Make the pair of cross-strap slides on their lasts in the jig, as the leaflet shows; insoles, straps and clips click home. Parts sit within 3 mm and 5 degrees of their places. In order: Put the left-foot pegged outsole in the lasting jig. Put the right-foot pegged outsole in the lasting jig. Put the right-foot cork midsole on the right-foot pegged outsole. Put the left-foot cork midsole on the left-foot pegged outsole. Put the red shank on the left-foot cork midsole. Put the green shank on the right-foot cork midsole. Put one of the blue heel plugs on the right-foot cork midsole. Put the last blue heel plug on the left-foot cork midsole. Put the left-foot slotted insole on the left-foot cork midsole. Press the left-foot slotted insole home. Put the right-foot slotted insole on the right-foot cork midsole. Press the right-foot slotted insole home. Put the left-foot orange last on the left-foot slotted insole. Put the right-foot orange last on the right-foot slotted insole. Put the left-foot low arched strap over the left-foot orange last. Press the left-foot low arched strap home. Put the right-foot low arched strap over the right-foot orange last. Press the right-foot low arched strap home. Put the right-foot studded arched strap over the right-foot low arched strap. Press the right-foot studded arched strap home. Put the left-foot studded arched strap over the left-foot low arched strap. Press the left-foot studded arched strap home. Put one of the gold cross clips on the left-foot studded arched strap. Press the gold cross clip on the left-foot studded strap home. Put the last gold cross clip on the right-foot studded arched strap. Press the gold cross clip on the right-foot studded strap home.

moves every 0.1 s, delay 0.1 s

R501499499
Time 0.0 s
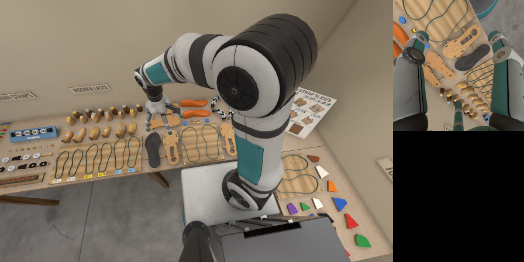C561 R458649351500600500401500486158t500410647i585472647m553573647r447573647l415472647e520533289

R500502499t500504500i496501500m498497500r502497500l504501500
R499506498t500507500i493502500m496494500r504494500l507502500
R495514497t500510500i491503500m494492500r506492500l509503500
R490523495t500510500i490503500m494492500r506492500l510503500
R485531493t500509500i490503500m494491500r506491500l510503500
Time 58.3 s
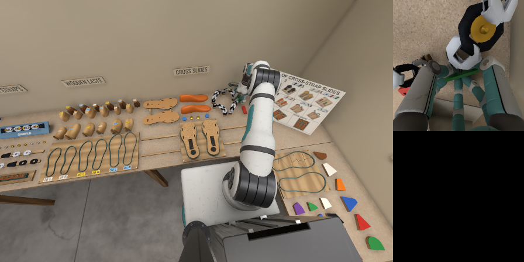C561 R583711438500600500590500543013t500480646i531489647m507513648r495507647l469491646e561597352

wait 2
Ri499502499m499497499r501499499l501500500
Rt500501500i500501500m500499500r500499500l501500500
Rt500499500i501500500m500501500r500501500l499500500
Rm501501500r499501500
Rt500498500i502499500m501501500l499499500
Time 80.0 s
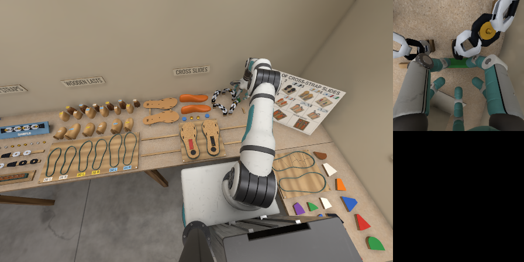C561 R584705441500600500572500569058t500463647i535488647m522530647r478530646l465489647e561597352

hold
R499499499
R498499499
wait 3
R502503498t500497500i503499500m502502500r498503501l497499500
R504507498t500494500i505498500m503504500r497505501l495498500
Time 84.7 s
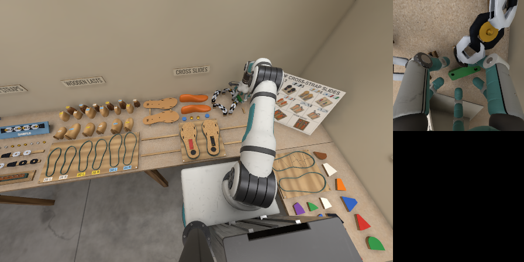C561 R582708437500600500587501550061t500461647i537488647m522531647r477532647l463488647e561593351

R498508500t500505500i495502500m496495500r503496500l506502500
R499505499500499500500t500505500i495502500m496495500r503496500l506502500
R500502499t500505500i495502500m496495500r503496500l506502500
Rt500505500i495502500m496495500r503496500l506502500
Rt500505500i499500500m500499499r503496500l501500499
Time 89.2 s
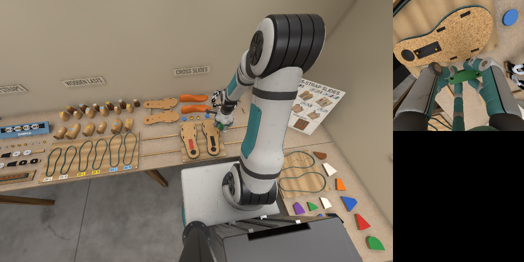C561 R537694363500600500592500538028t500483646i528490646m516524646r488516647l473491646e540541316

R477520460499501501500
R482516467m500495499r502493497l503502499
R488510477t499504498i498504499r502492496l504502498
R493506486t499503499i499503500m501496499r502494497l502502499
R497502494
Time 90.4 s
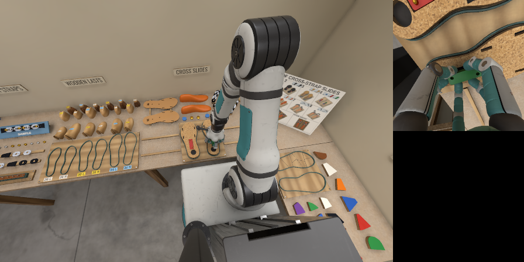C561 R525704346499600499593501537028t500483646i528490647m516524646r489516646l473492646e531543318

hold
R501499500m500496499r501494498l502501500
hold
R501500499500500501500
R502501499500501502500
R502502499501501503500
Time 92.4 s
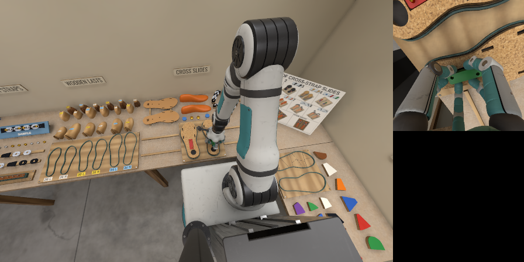C561 R526706345497600499593503537031t500481647i529489647m517525646r488517647l472491646e532545320

R501492499t500491500i507499500m505505500r495507500l493498500
R501490499t500486500i509498500m506508500r493510500l491497500
R501490499t500485500i510497500m507510500r492511500l489496500
R501494500t500486500i511497500m508510500r492511500l488496500
Rt500488500i511497500m507509500r493510500l489496500
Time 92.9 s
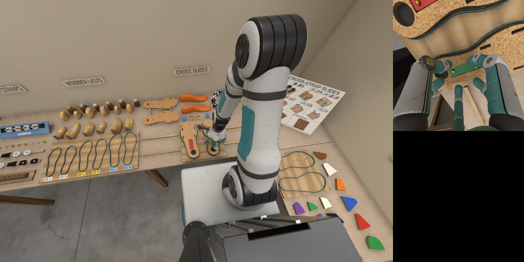C561 R526702345497600499593503537057t500466647i539487647m524534646r480527647l461488646e533542316

Ri507498500l493498500
R501499499i502499500m502502500l498499500
Ri499500500m500500501
R501498499i498501500m499498500l502501500
R500496499501500499500i498501500m498498500l503501500
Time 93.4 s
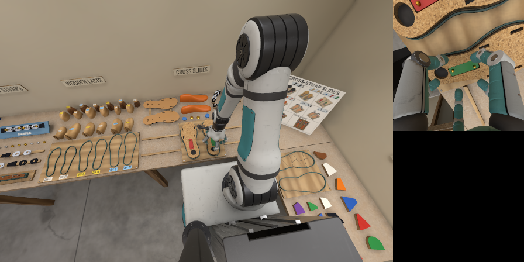C561 R526702346497600499593503537076t500456647i546485647m529540647r475536647l453485646e533542316

R500495499501500498500i497501500m498497500l503501500
R501495499501500498500i497501500l503501500
Ri497501500m498497500l503501500
hold
hold
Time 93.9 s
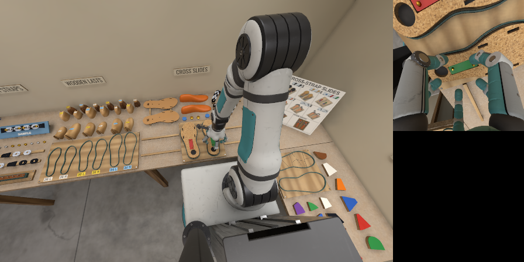C561 R526700346499600501593500537073t500456647i543486647m526536647r475536647l458486646e532540314

hold
B497502500
B491507500
B485512500
B485512500
hold
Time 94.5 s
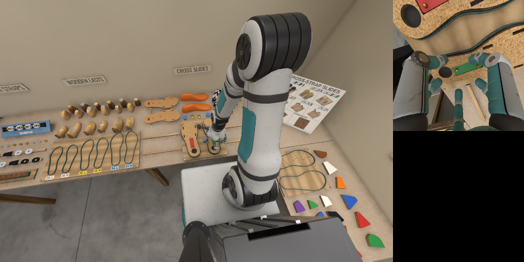C561 R526700345499600500593501537072t500456647i542486647m526536646r475536647l458487646e532540313

hold
R503501503499500500500
hold
hold
hold
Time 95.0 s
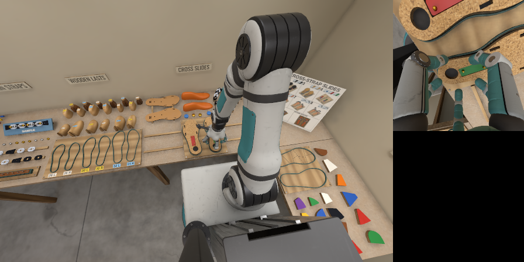C561 R526700345500600500593500536072t500456647i542486647m526536646r475536647l458487646e532541313

hold
hold
hold
Rt500497501i505499501m502502501r498502501l495498501
Rt500485503i519494503m508512503r491512503l480494503
Rt500472503i546485498m518525503r481525503l454485498
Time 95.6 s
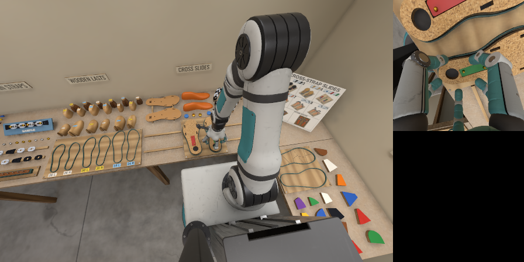C561 R526700346500600500593500537073t500455647i543486647m526536647r474536647l458486647e532541314

Rt500461499i556482488m521529500r477532499l444482488
Ri545485484m519526497r481526497l454485485
Rt500481496l476492488
Ri513496491l488496491
Ri507498495r498502499l491497492
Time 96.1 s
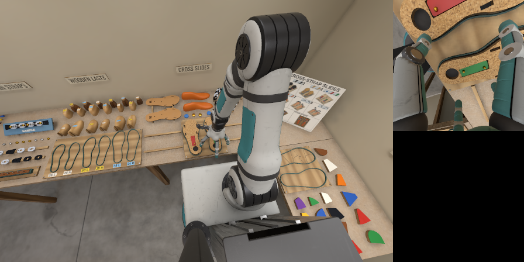C561 R526700346500600500593500537158t500413647i602467637m551570648r449571648l396466637e532541314

Rt500499500i506498496
R501499500t500508500i505498496m499498499r501499499
R501496504500501500500t500512501m497496500r503496500
R500495511500503500500t500512500m495493500r505493500
R499496520500505500500t500509500m494492500r506492500
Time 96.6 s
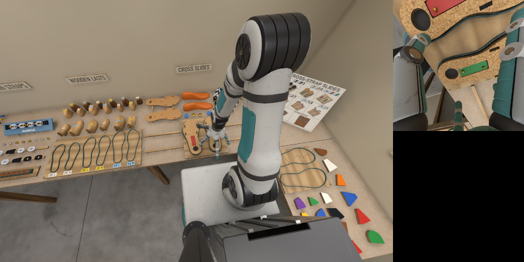C561 R526699346500600500593500536155t500417647i612463630m551570647r449571647l388464629e532540313

R499499529500507500500t500506500m494491500r506491500
R499499540500509500500t500505500m494491500r506491500
R498500547500511500500t500504500m494491500r506491500
R498499551500513500500t500504500m493491500r507491500
R498499552501514500500t500505500m493491500r507491500
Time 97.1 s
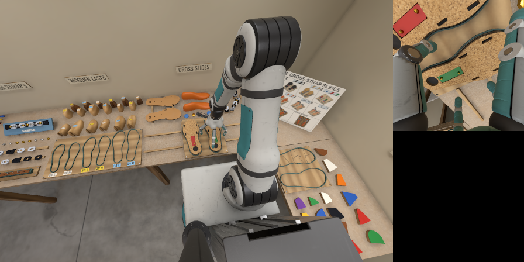C561 R525699365500600500598500522126t500428647i612464630m542557647r458557647l387464629e532545320

R498499552501515500500t500507500m493491500r507491500
R498499551501515500500t500508500m493491500r507491500
R498499550501513500500t500508500m493491500r507491500
R498500546501511500500t500508500m493490500r507491500
R498505538500509500500t500508500m493490500r507491500
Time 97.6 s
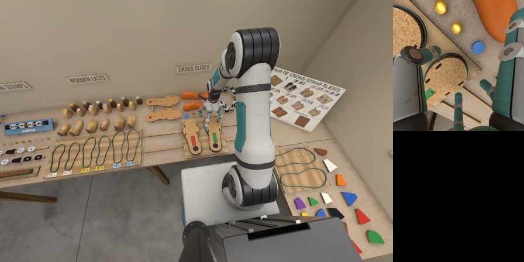C561 R524699394500600500600500495097t500438647i612464630m532544647r468544647l387464629e532555332

R499510528500506500500t500508500m493490500r507490500
R500517518501504500500t500509500m493490500r507490500
R500521510t500510500m493490500r507490500
R501517503t500511500m493490500r507490500
R501510500t500511499m496495499r504495499
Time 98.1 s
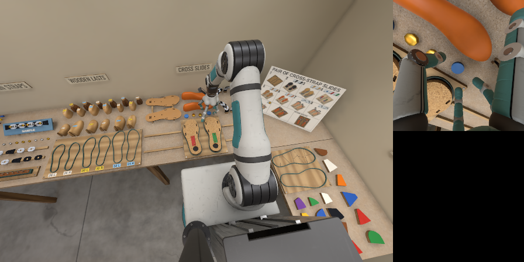C561 R523706408500600499599500484066t500451647i612464630m522530647r478531647l387464629e531567341

Rt500511499m497495499r504495499
Rt500511500
Rt500511500r502497500
Rt500506498i500500499m495494498r504494498l501500501
Rt500501499i501500499m500501500r500500501l499500500
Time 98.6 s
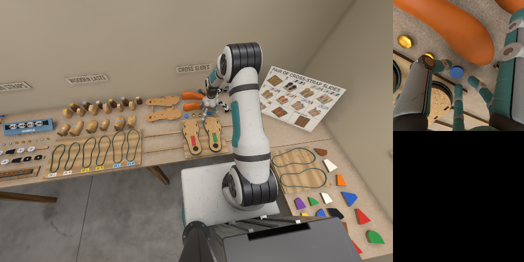C561 R523709408500600500599500484042t500468647i612464630m517522646r484523646l387464629e531568342

R501500499t500502500m500501500r499500500
R500503499t500513495i501500499m495493496r506492496l503501503
R500506499t500498501i502499498m501501501r499501500l502500502
R500507499t500498501i503499497l499500499
R501507499t500495503
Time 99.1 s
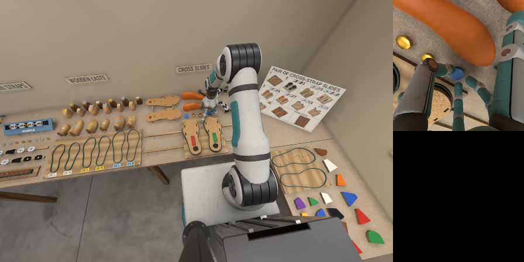C561 R523710408500600500599500484028t500478643i609465633m513518644r487517644l389464631e531569343

R501506499l498499498
R501505499i504499496l498499498
hold
hold
R501502498t500502500i502499498m499498500r501499500
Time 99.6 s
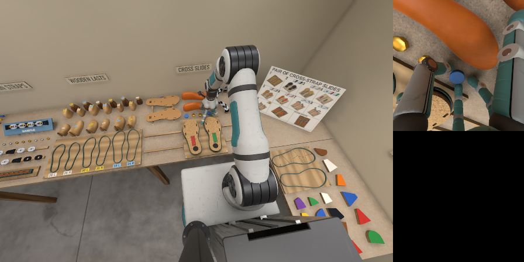C561 R523713408500600500599500484038t500473646i611464631m516522646r484522646l387463629e531571344

R501502496t500504500m498496500r502497500
hold
R501502496t500504500m497496500r502497500
Rt500504500m497497500r502497500
R501502497t500504500m497497500r502497500
Rt500499500m497497500r499500500
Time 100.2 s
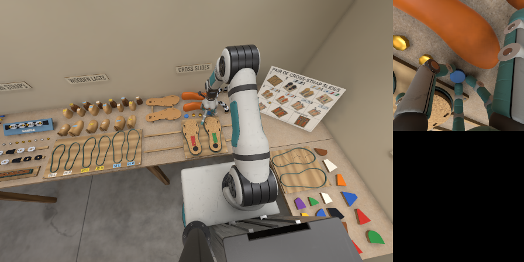C561 R523713407500600500599500484030t500477646i611464631m513518646r486520646l387463629e531571344

Rt500501499m499499499r500498499
Rt500505498i499500501m498497498r502496498l503501503
Ri496501503m498498498l506502505
Ri495502504l507502506
Ri495502504l506502505
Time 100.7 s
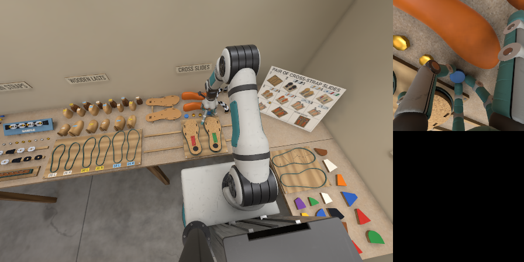C561 R523713407500600500599500484028t500479646i608464633m512517646r486519646l391465633e531571344

Rt500504498i494502505l506502505
R501497497i494502505l506502505
R502489495
R502475492i499500501l501500501
R502466486i502500499l499500499
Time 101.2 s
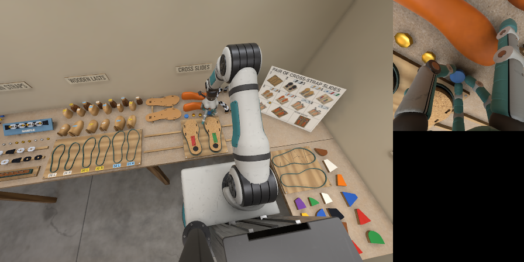C561 R523710406500600500599500484028t500479646i601467639m512517646r486519646l398467639e531569342

R503469477
R504477470
R504486464
R505494459
R506499455
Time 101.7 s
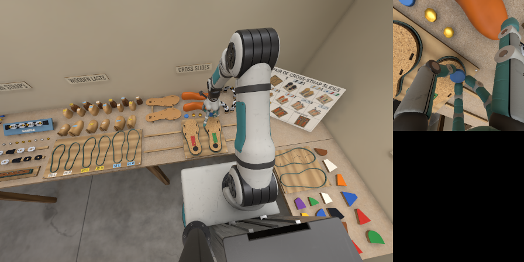C561 R524698391500600501599500484028t500479646i603467638m512517646r486519646l401468640e532554331

R506500453
R505499453
R505499453
R506500453
R506500454
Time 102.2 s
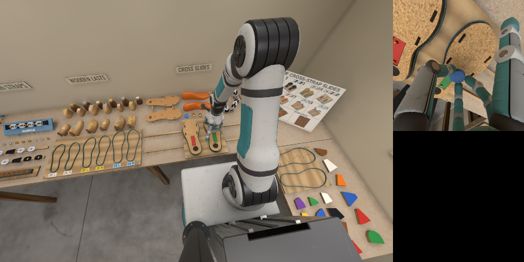C561 R527698366500600501599500484028t500479646i603467638m512517646r486519646l401468641e533545320

R505500457
R505501461
R504507467
R503513474
R503514483
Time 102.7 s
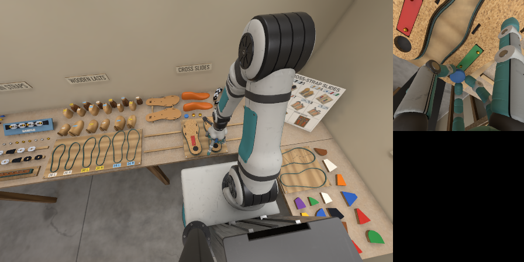C561 R528700345500600501599500484028t500479646i603467638m512517646r486519646l401468641e534540313

R502510490
R502505495
hold
R501499499500501501500
hold
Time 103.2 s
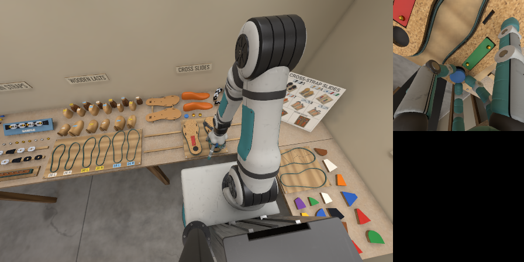C561 R529704341500600500599500484028t500479646i603467638m512517646r486519646l401468641e533542317

R501499499500500500500
Rr503497498
hold
hold
R501501499
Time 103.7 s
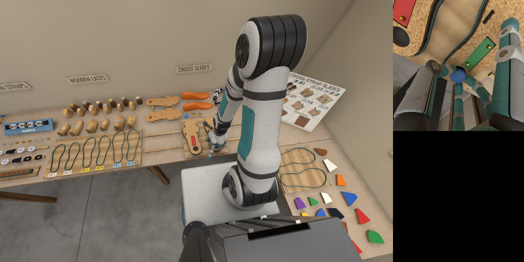C561 R529704341500600500599500484028t500479646i603467638m512517646r487519646l401468641e533542317

R501502499
R501503500
R501504500
R501504499
R501502499
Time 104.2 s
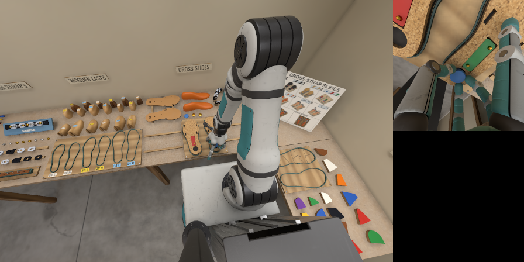C561 R529706341500600500599500484028t500479646i603467638m513517646r487519646l401468641e533544318

hold
R501500499
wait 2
R501499499t500503499m498498499r502497499l497499498
R501498499t500501500m499499500r501499500l499500499
Rt500499500m500501500r500501500l499500500
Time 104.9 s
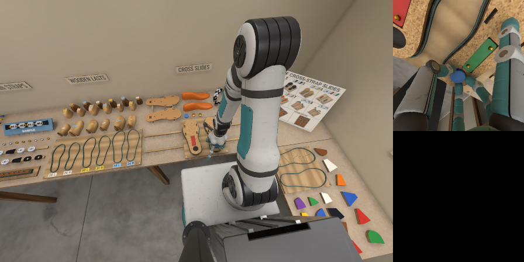C561 R529706341500600500599500484028t500479646i603467638m513517646r487519646l400468640e533544319

Rr500501500l501500501
Rm501501500r499501500
R501498499t500499500m501501500
R501495499t500497500m502503500r498502500
R501492499t500492500i504499497m505506500r496505500l494498496
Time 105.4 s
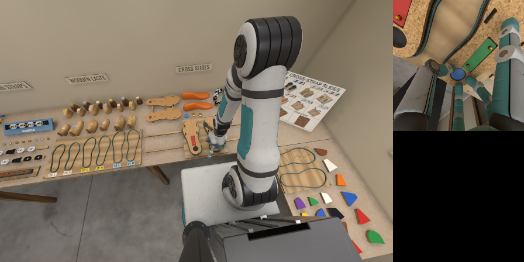C561 R529705341500600500599500484031t500477646i603467638m513518646r486521647l401468641e533544319

R501490499t500490500i506498494m506508500r494507500l492497494
R501491499
R501494499r497503500
Ri506498494m501502500l496499496
Rl496499496
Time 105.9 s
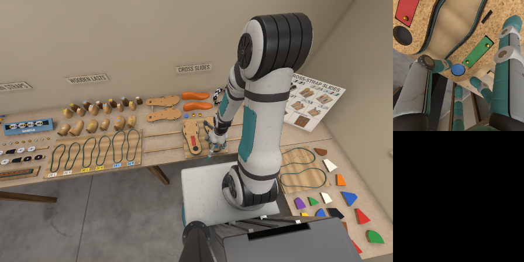C561 R529702341500600500599500484050t500467646i606466636m519526646r480527647l394465635e533541314

Rl494498494
R500498501t500501500i506498494m499499500r501499500
R497493504t500504500m497497500r503496500
R493488510i505498495
R485486519500499500500t500504500m498496500r503496500
